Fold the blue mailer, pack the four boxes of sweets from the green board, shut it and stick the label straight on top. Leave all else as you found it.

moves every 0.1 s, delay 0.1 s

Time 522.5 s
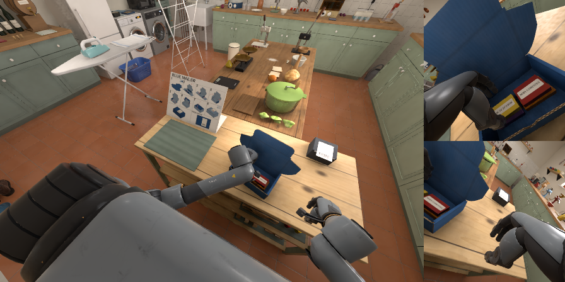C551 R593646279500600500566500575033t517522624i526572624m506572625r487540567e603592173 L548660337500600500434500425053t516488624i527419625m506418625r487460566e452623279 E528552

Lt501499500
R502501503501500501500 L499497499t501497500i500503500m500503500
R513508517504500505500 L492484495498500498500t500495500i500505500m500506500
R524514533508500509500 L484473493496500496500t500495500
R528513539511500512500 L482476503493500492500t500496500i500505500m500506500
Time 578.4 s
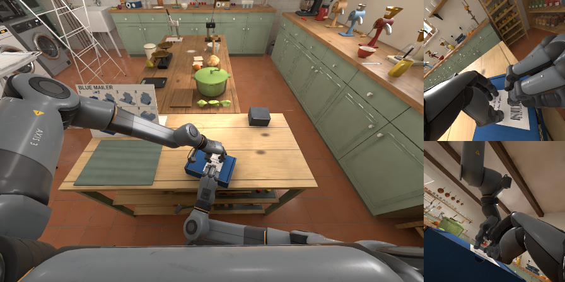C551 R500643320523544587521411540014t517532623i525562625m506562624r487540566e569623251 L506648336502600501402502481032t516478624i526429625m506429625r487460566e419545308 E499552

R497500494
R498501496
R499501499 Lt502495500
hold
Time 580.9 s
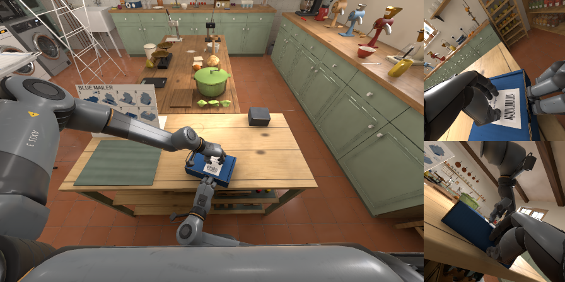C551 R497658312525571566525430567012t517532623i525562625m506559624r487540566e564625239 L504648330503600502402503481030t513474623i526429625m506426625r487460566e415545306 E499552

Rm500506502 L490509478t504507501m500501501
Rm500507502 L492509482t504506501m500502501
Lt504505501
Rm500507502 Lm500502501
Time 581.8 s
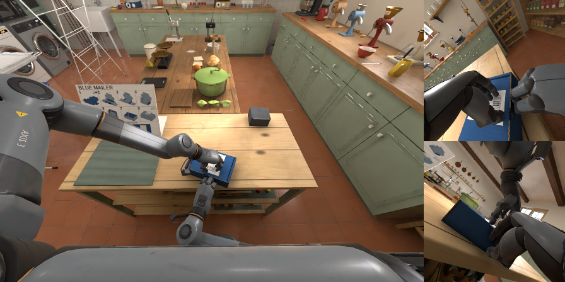C551 R497658312525571565525430567014t517532623i525562625m506563625r487540566e564625239 L502648325502600501402503481034t519480624i526430625m506429626r487460566e413542304 E499552

R502500506m500503501 L478474521t498497500m500500499
R503500507m500501501 L467474526t498497499
R503500509m500499500 L462475528e475492481
R503500511m500498500 L461476530e477494481
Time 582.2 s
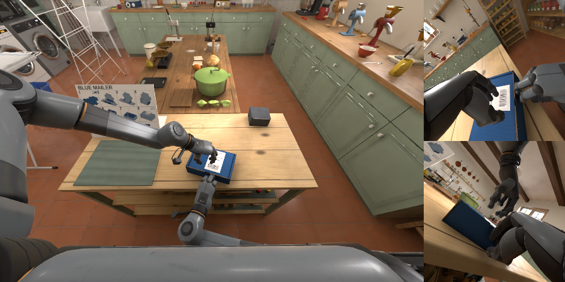C551 R498658315525571565525430567016t517532623i525562625m506567626r487540566e564625240 L492637333502600501402502481032t517478624i526430625m506430625r487460566e404536297 E499552

R504500511m500498499 L461477530e483493484
R505500511m500498499 L463476530
R505500510m500498499 L462476530
R503501507 L471482522
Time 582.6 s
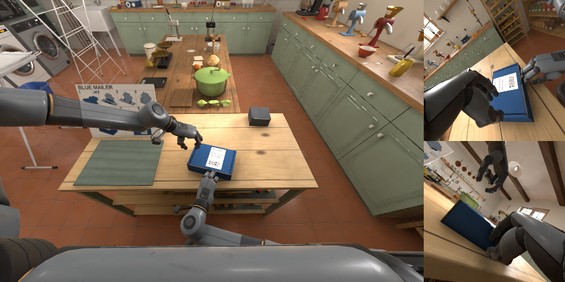C551 R500658319525572565525430567015t517532623i525562625m506564625r487540566e565624242 L475627346502600501402502481031t517477623i526430625m506430625r487460566e397533291 E499552

R501501504m500499500 L486491511
hold
hold
R501500500
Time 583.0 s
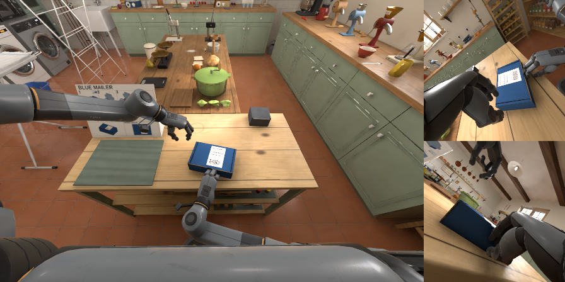C551 R501658321525571565525430567014t517532623i525562625m506561625r487540566e565624242 L469623351502600500402502481031t517477623i526430625m506430625r487460566e397532290 E499552

hold
hold
L501501500
hold
L501501500
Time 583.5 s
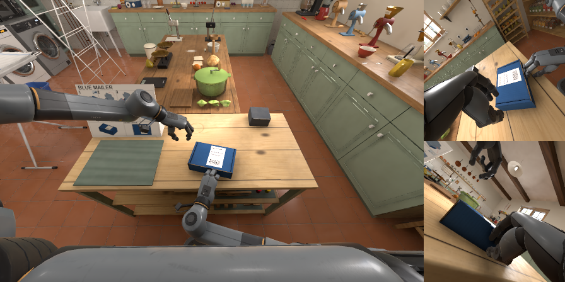C551 R501658321525572565525430567014t517532623i525562625m506561625r487540566e566624242 L469623351502600500402502481031t517477623i526430625m506430625r487460566e397532290 E499552

hold
Rm500501500
R501499499t500497500i500503500m500505500 L497499500500499500500t500503500i500497500m500497500
R506493490500495500500t500491500i501508500m500512500 L478495500500493500500t500508500i501491500m500491500
R512486480499490500500t500486500i501513500m500519500 L462492499500487500500t500513500i501486500m500486500
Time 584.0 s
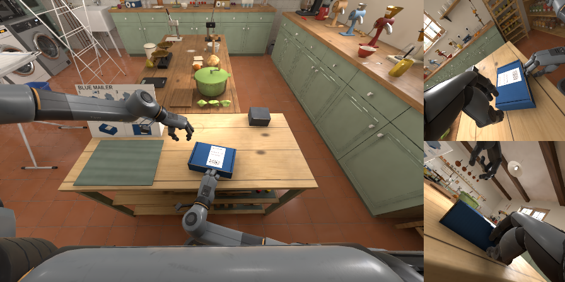C551 R502657319523572566523430568021t517528623i525565625m506567624r487540566e568624241 L466623351502600500403502477038t517481623i526426625m506426625r487460566e395531287 E499552

R519478479498491501500t500484500i501515500m500517500 L471493498500490500500t500512500i501488500m500488500
R526471484498494501500t500489500i501511500m500509500 L489497498
R532467491497497501500m500502500e540485492 L500500501500500500500
R536464496496499501500e538483493
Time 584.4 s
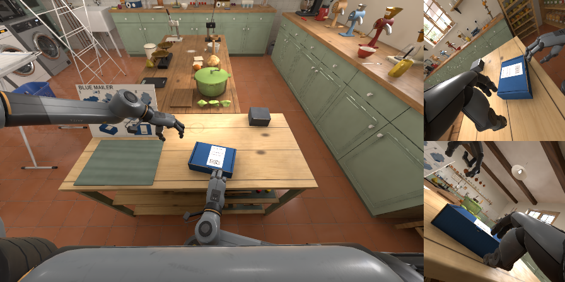C551 R510647313515574566517433572051t517514624i527580625m506582625r487540566e587619237 L458621351502600501405502468061t517492623i527414625m506414625r487460566e391530283 E499552

R537462497495500501500e536482491
R536462495495501501500e533480490
R536461495496501501500
R533465496496501500500
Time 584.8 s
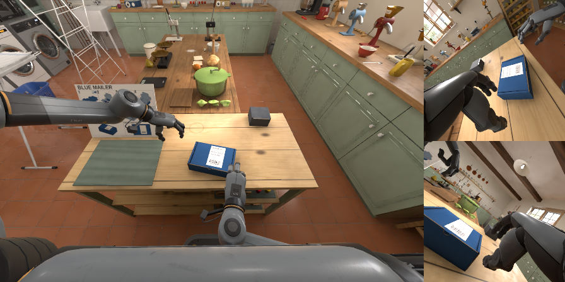C551 R528629310513579559518439577052t517512624i527581625m506582625r487540566e603610232 L458621351502600501405502468062t517492623i527414625m506414625r487460566e391530283 E499552

R521478498
hold
hold
R499500500500500500500
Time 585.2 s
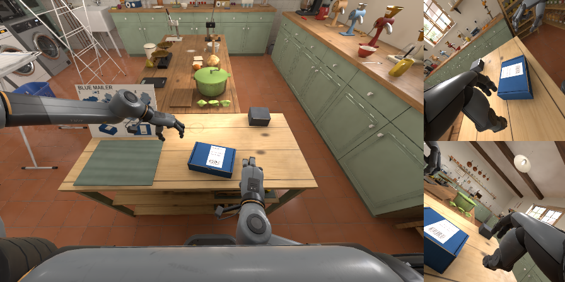C551 R533623309514581557518441579052t517512624i527581625m506582625r487540566e607606230 L458621351502600501405502468062t517492623i527414625m506414625r487460566e391530283 E499552

hold
hold
hold
hold
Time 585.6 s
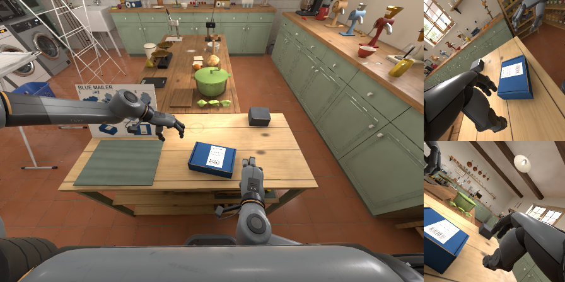C551 R533623309514581557518441579052t517512624i527581625m506582625r487540566e607606230 L458621351502600501405502468062t517492623i527414625m506414625r487460566e391530283 E499552

hold
R500500499 L500499500
L500499500
hold
